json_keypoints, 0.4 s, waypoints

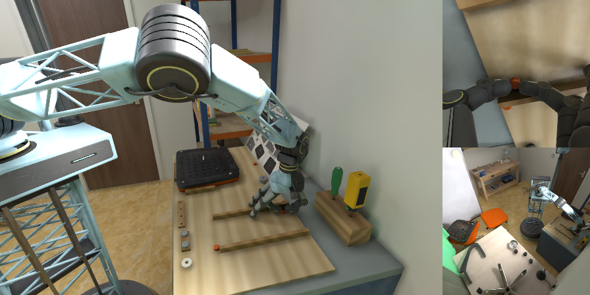R 540 604 21, -3 -2 -100, -81 -59 4, 10, tips 0 -20 158, 30 110 167, 0 14 160, -30 110 168. Base. Camera 798 -8 588, -60 68 -43, 77 64 -5
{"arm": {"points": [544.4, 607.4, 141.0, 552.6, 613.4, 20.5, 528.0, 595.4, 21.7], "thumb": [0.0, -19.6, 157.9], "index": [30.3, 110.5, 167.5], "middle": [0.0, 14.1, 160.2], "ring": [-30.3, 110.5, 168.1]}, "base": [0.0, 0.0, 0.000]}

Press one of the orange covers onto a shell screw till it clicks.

{"arm": {"points": [542.5, 607.0, 159.1, 546.5, 610.0, 38.8, 530.3, 598.1, 39.6], "thumb": [0.0, -17.7, 156.8], "index": [30.3, 110.1, 167.5], "middle": [0.0, 9.9, 158.1], "ring": [-30.3, 110.2, 168.3]}, "base": [0.0, 0.1, 0.000]}
